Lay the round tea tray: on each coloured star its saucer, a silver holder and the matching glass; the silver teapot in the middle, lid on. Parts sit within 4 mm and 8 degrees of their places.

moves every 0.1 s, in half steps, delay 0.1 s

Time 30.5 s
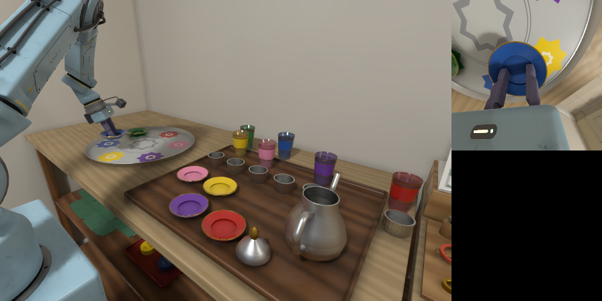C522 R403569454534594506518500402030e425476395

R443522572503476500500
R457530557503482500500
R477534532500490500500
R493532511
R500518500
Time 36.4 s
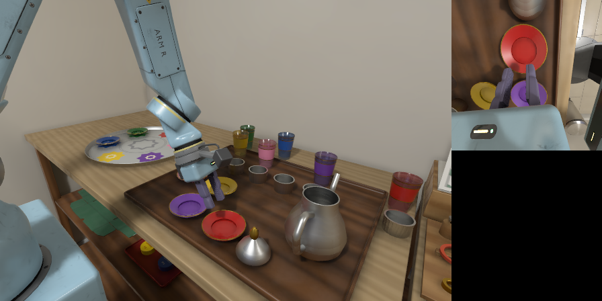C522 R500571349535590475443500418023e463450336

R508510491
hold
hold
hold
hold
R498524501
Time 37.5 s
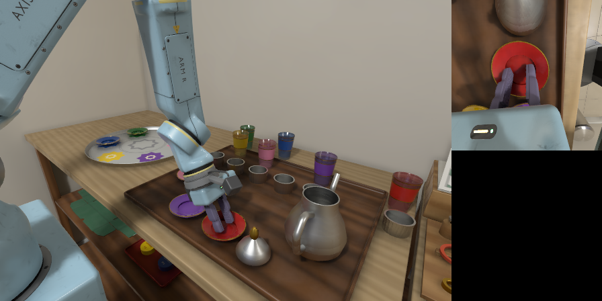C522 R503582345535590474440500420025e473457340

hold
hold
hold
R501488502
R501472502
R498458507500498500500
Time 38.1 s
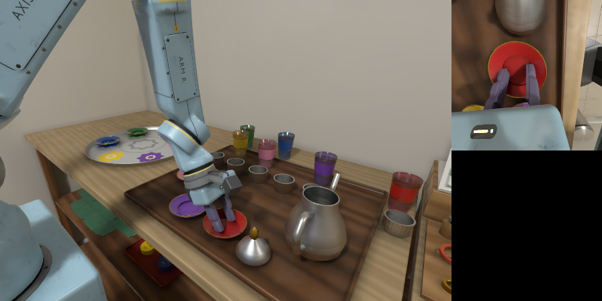C522 R503580346535590474440500420030e472457340

R493454519500494500500
R484462547500486500500
R474472574500480500500
R468482592500476500500
R466486599500472500500
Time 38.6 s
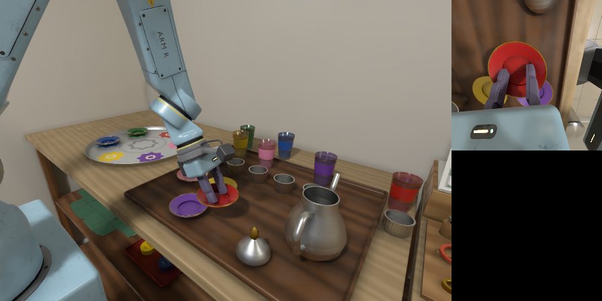C522 R498570358538590478451500413031e462450340

R465492602500472500500
R464494603500472500500
R464494603500472500500e494510536
R464496603500472500500
R465498602502472499500
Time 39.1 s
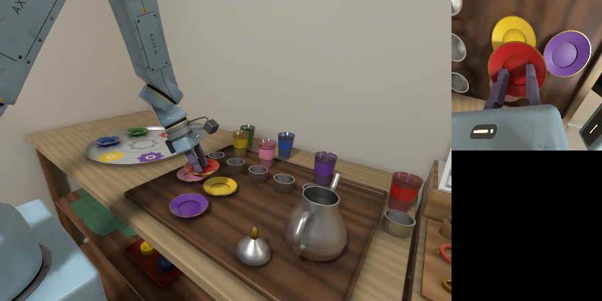C522 R488568386542590489476500403031e458452350

R463498602502470499500
R463498602501470502500
R464498603501472502500
R465498602500472500500
R463500602500472500500
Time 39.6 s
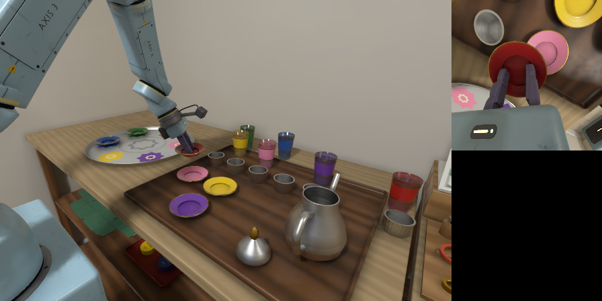C522 R477568418543590503506500400030e456458365

R463500602500472500500e499532545
R462500605502470499500e499534545
R464502603502472499500
R463502602500472500500
R463502602501470502500
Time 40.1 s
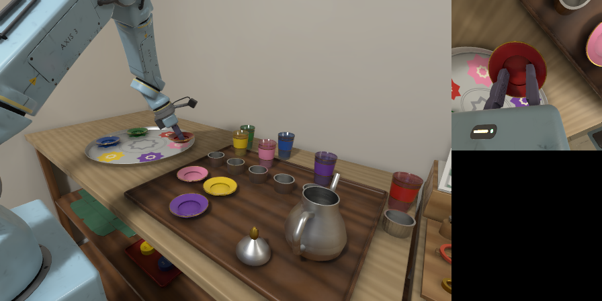C522 R467568443542590513530500405031e455466375

R461502603501472502500
R463502602500472500500
R461504603502470499500
R463506602502472499500
R461508603500472500500
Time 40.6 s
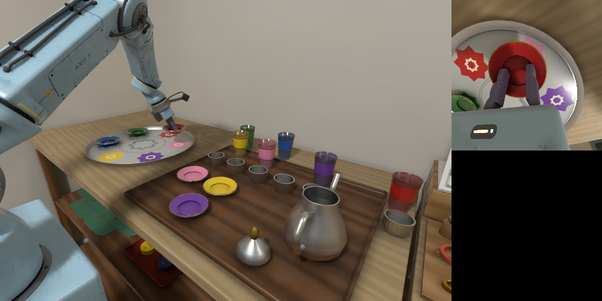C522 R457569471537590524555500416031e451478389

R463512602500470500500e484572550
R463514596503472500500e481576549
R468522587503476500500
R474526566500480500500
R487530537
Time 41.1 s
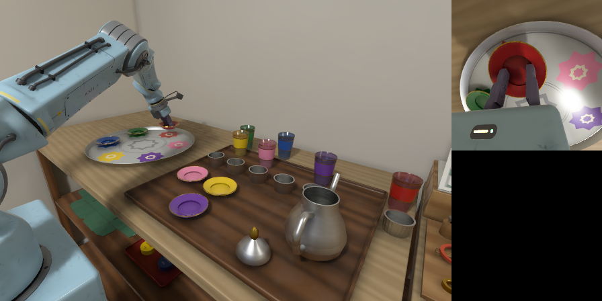C522 R447573497529590532574500432031e445498403

R496530514
R501516502
R502506499
hold
hold
hold
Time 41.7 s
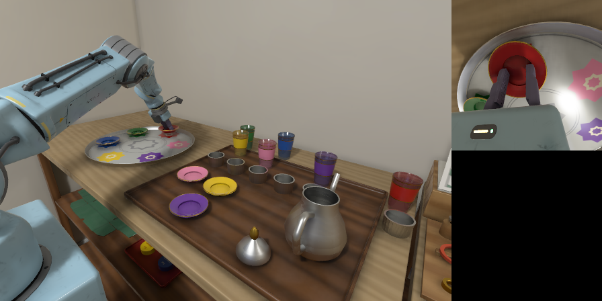C522 R446578500529590532575500434030e442505407

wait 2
R500510500501498502500
R498518501503498503500
R500520500503500503500
R500512500
R500506500
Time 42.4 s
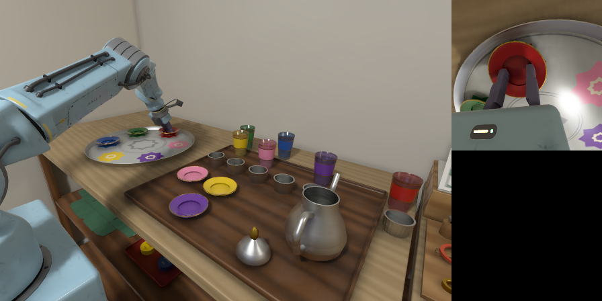C522 R445581500527590534576502435031e443507407

hold
hold
hold
R500500500500500500490
R500500500500500500490
R500500500500500500490
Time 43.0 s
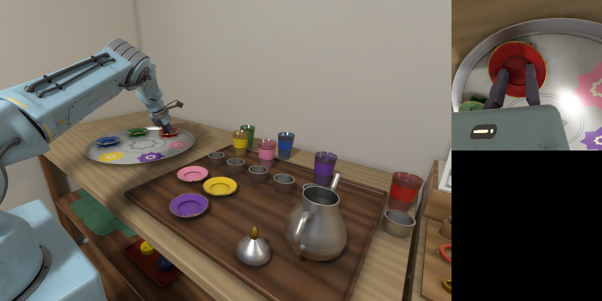C522 R445582500527590534576502435031e443507407

hold
hold
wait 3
R497486503500500500503
R496472501
R501460494500502500500
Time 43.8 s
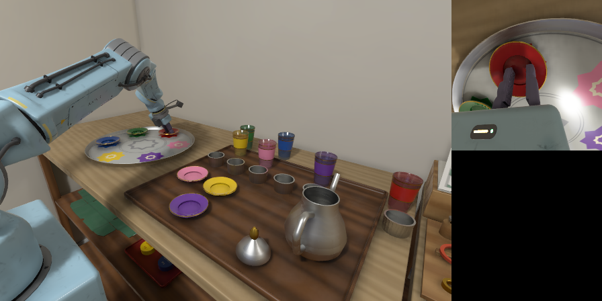C522 R445581500527590534576502435023e443507407

R510456481500504500500
R524462454498510501500
R535472426497514503500e541432455
R545480410497516503500e549432449
R548486405495518504500
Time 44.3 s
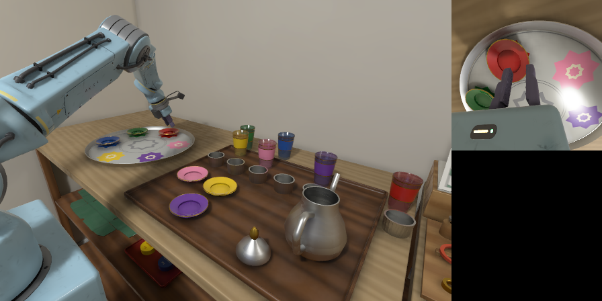C522 R450571491528591532571502430024e448494400

R545490405495520504500
R547492403495520504500
R547494403495520504500
R547496403495520504500
R547498403497518503500
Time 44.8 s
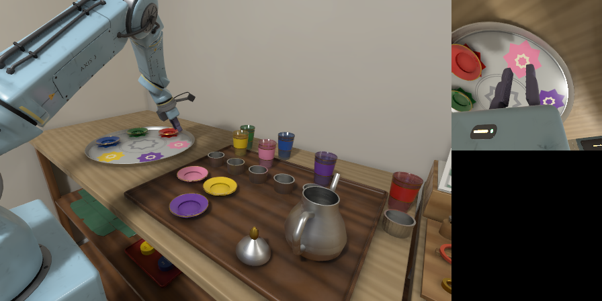C522 R463568465530592523558502418024e458477385

R545498405498518504500e529462442
R545498405497520505500
R547498403497520505500
R544500406497518505500
R545500405495518504500
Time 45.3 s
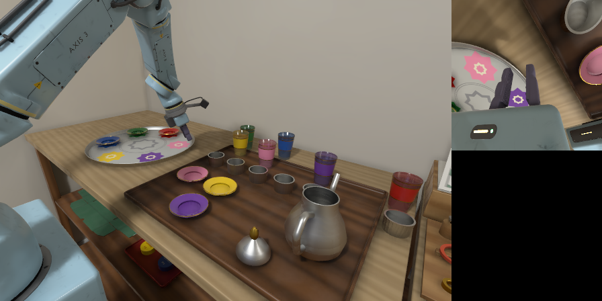C522 R476568438530594516542502409024e464466368

R547502406497518503500
R547502403498520504500
R545502405498520504500e518482441
R544504406498518504500e518484441
R545508407497518505500e515486446
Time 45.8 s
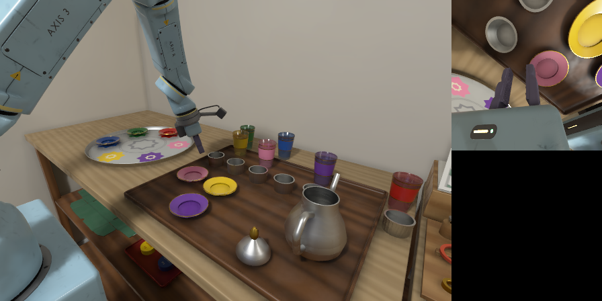C522 R488568411529595508525501403024e468459352

R545510407498518504500
R543516412498518504500
R537518420498516504500
R526522447500510503500
R512520471
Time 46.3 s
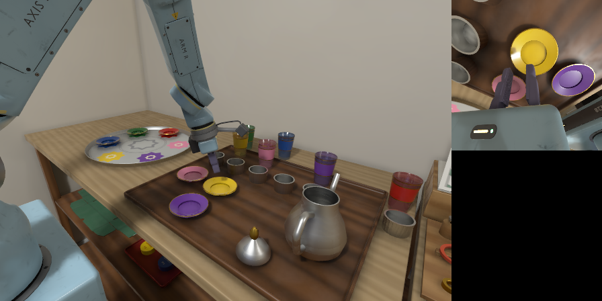C522 R500571387526597502509500400024e472456340

R505514491498502501500
hold
R500500500500500500500
hold
hold
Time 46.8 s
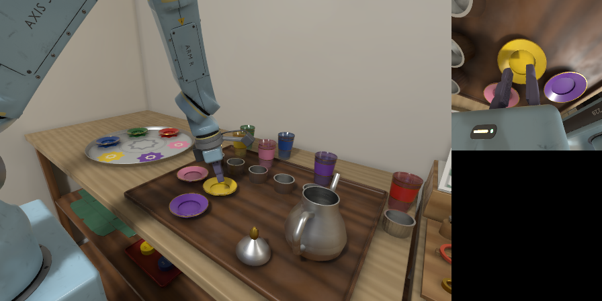C522 R502574383525597502506500400024e474458339

hold
R497522500
R497540500
R500538500
R499524498500500500509
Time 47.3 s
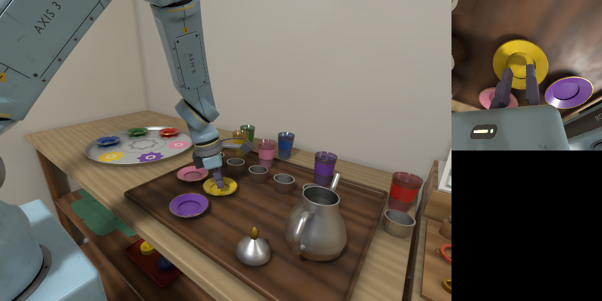C522 R502580383525597502506500400024e475460342

R499512498
R500504500
hold
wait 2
R500488500
R500472500
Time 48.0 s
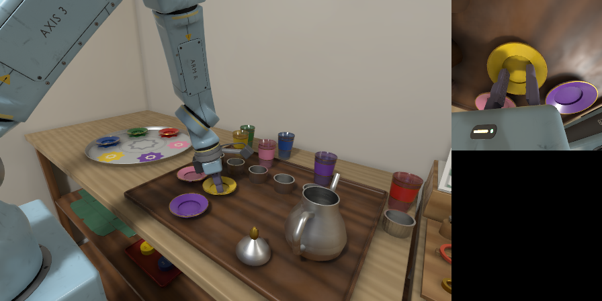C522 R502582383525597502506500400030e477461344

R494458502
R484454508500498500500
R458460525500494500500
R434470540500490500500
R419480550500488500500
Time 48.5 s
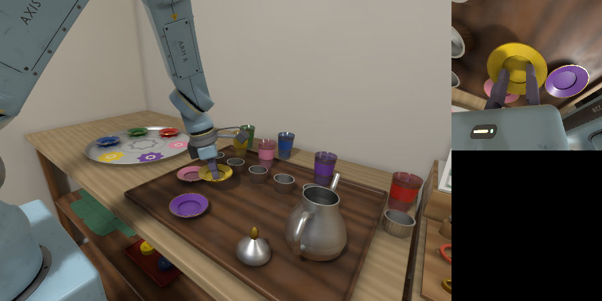C522 R497572385525597502509500400030e470455340

R414486553500486500500e470490530
R410492554500486500500e473496533
R410494554500488500500
R407496554500486500500
R412498553500486500500
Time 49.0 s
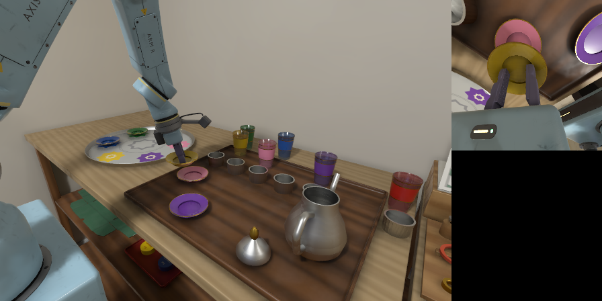C522 R473569400525597505521500402030e461453349

R411498553500486500500
R411498553500486500500
R410500554501486502500
R410502554501488502500
R411502553500488500500
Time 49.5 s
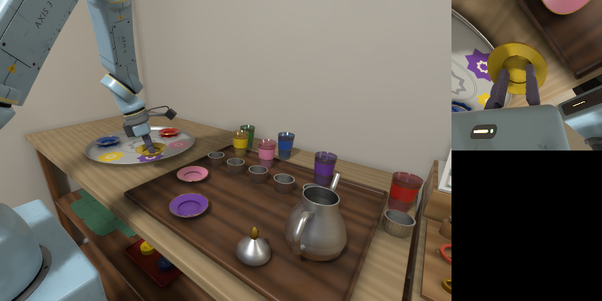C522 R448568414524597509534500406030e452455362

R409504553500486500500e473524552
R410506554500486500500
R410508554500486500500
R410510554500486500500
R413516552501486502500
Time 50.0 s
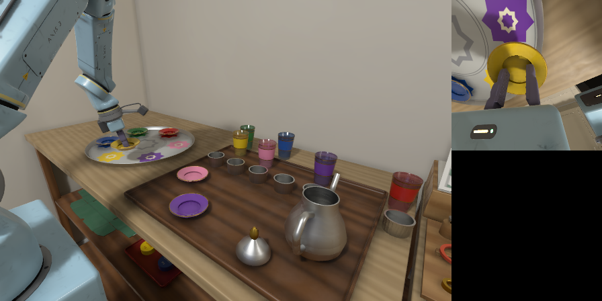C522 R423570429523597511545500411030e443461376

R428524542501490502500
R444530533500492500500
R471532519
R491530505
R500516500
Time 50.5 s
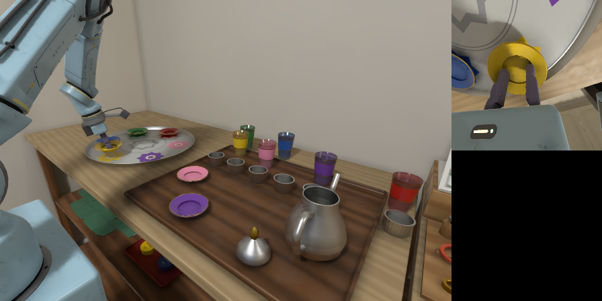C522 R406576439521597513553499415030e434470389

R500506500
hold
hold
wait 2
R502508499501500502500
R502516499504500502500
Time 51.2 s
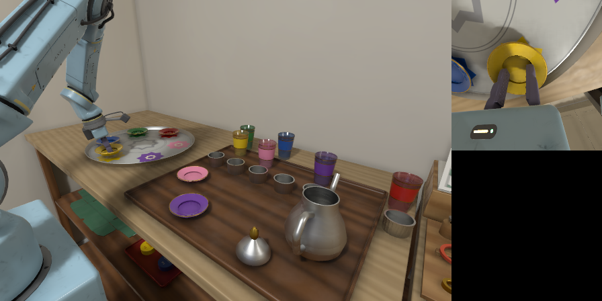C522 R406579439521597513553500415030e434471390

R502518499
R500512500
R500506500
hold
hold
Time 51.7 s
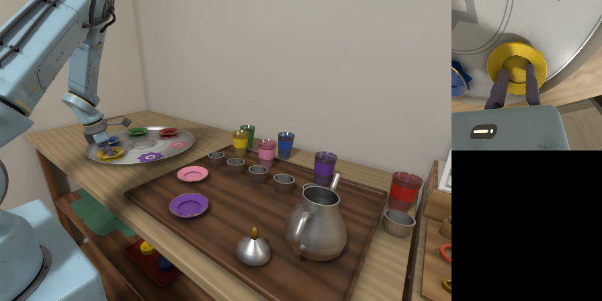C522 R406582439520597515553502415030e434473391

hold
R500500500500500500490
R500500500500500500490
R500500500500500500490
hold
R500500500500500500504
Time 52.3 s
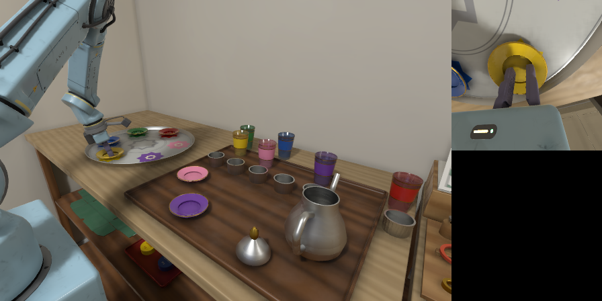C522 R406582439520597515553502415019e434473391

hold
hold
hold
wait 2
R498486504e509496495
R498470504
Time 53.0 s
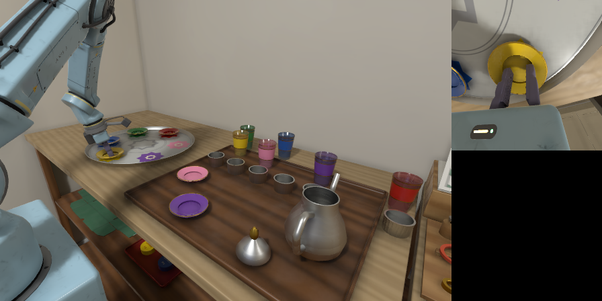C522 R406582439520597515553502415023e434473391

R509458498
R522454489
R551460473502504499500
R576470460500506497500
R591478453500508497500
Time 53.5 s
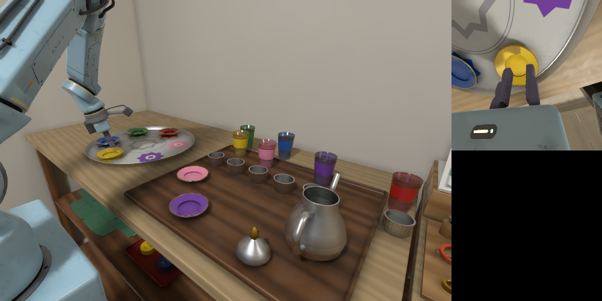C522 R412572437521597515552502415023e438466383

R597486450500508497500
R598490449502508496500
R597494450502506496500e537476448
R595496452500506497500
R597498450500508497500
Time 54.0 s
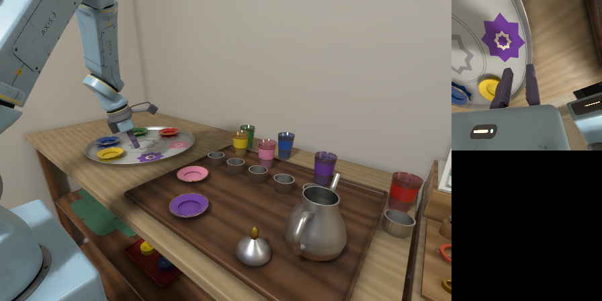C522 R438568423525596515546502411023e448457368

R598498449501508494500
R597500450499508496500
R597504450500508497500
R595508449502506496500
R591512453502506496500e534504469
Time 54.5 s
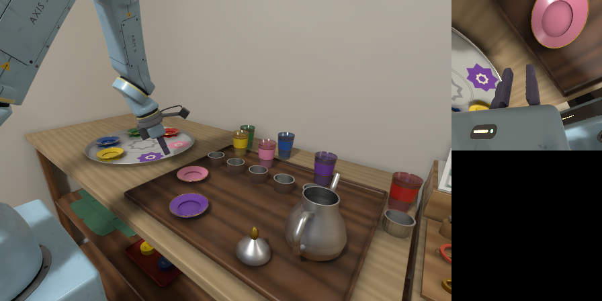C522 R465568410529595513539501408023e455453356

R580520459500506497500
R555524472500504497500
R527524485
R509516495
hold
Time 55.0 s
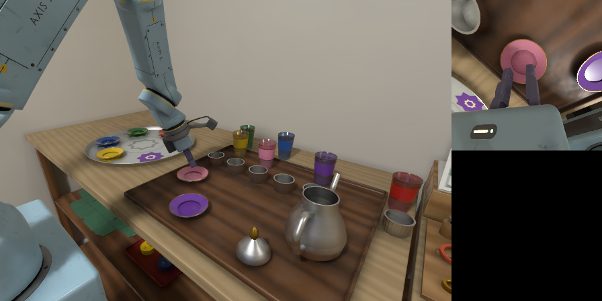C522 R483573400532594513536500407023e463455352

hold
hold
hold
R500522500
R500544500
R498540501
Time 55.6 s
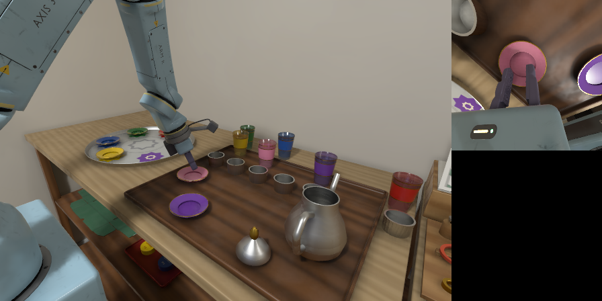C522 R483576400532594513536500407023e464457354

R499524498500502500509
R500512497
hold
hold
hold
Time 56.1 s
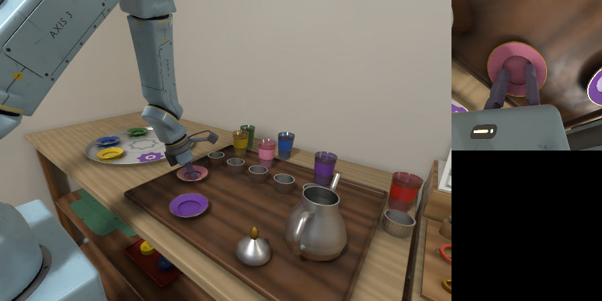C522 R483582400532594512535500406030e468461357

hold
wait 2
R501488502
R500474503
R498458504
R496452511
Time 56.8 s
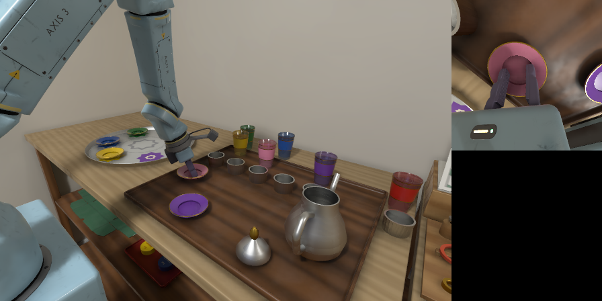C522 R483579400532594512535500406030e466459356

R488456536
R479466562
R473478583
R468486592
R469492597e503530550
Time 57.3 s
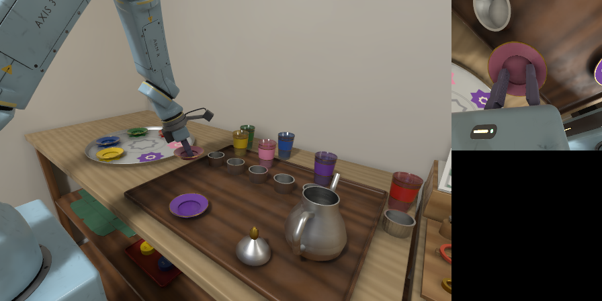C522 R479569413532594512535500406030e461456357

R469494597
R469498594
R467500595
R469504594
R469506594
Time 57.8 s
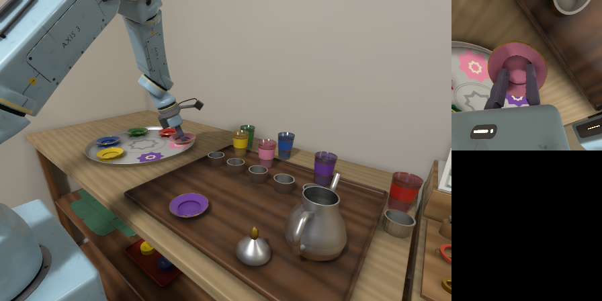C522 R470568439532594512535500406030e459466372

R469510597
R469516591
R475528573
R483536551
R493536526
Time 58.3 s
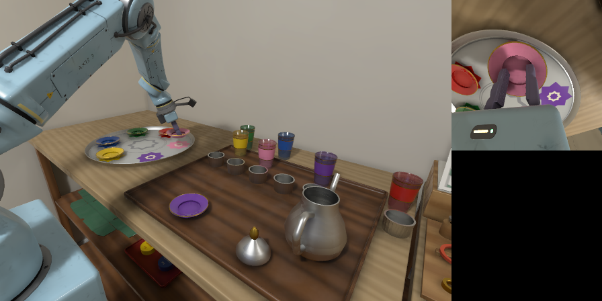C522 R461572463532594512535500406030e454480389

R498528507
R500516500e508512504
hold
hold
R500498500500498500500
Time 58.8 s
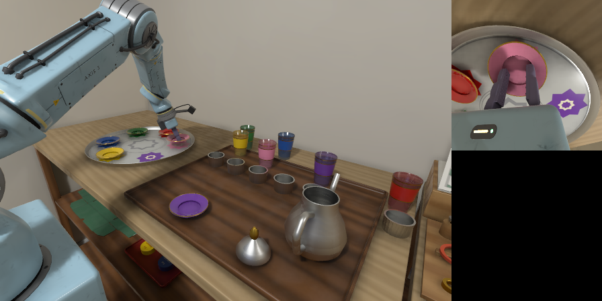C522 R460579467532594512535500406030e454486393

hold
hold
hold
R498508501503500500500
R498518501
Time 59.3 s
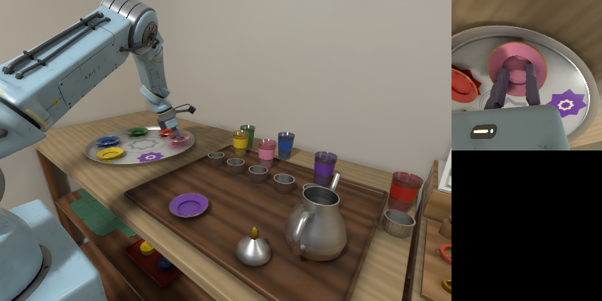C522 R460579467532594513536501407030e454486393

R498520501503500500500
R498514501
R499506498
hold
R500500500
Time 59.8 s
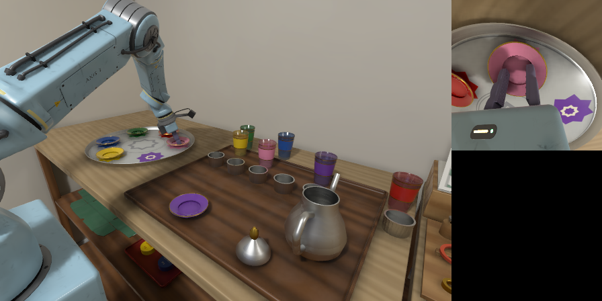C522 R460582467532594514536502407030e455487394

hold
R500500500500500500490
R500500500500500500490
R500500500500500500490
hold
R500500500500500500503
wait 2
